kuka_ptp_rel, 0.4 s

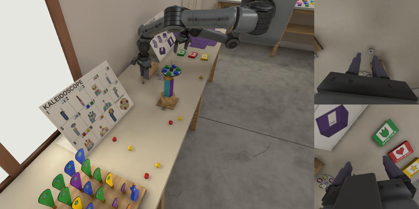R joints 10 11 -20 108 17 -107 38, 479 -204 94, 16 -10 -98, -56 -83 -1, 94. L joints 90 17 -126 62 -58 15 19, 598 202 71, 0 1 -100, 86 -50 0, 34. Torso joints 468. Base. Camera 106 1159 778, 29 -68 -67, -92 -38 -1

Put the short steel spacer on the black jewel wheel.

L: PTP_REL {A1 -3.63, A2 -4.08, A3 -1.27, A4 -9.21, A5 1.63, A6 3.45, A7 -2.73}
